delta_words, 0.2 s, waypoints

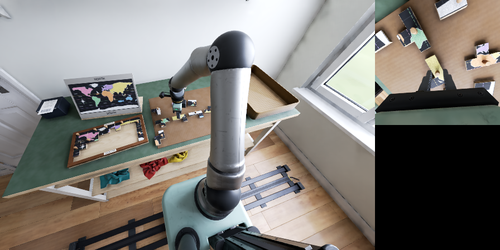R -54 593 520, 0 100 0, 7 0 100, 28. Base. Camera 631, 0 80 59, 100 0 0

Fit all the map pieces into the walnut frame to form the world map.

R down 6 tipaway 0 B500500500
